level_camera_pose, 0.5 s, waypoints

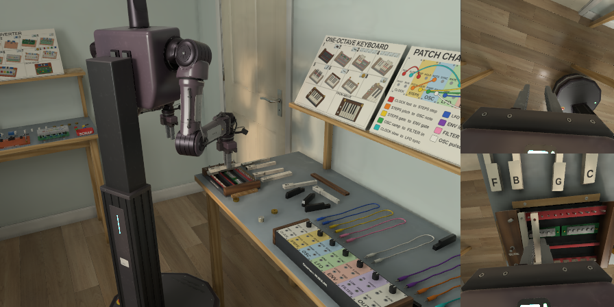R -40 741 1740, 0 100 0, 43 0 -90, 12. L -356 747 2176, 0 100 0, 62 0 -78, 31. Base. Camera 804, -1 37 93, 100 4 0
R490685685500600500543500410012 L411687794500600500562500422031 B500500500

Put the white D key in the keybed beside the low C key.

R490686685500600500543500410000
